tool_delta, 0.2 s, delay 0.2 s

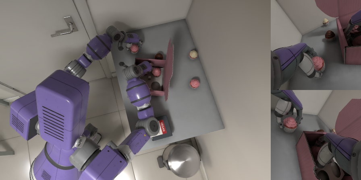R 46 1213 435, 0 100 0, 77 0 64, 68, tips 15 5 124, 23 87 125, 6 88 125, -10 40 66. L -7 1220 593, 6 99 -12, -90 0 -43, 49, tips 15 -12 124, 24 -77 125, 6 -76 125, -10 -40 63. Base. Camera 1250, 0 97 25, 100 0 0

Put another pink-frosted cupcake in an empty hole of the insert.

R499499481500500500486t500510500i500496500m500494500r500500495 L504499481500500500483t501494500i500504500m500504499r500499496 B500500500
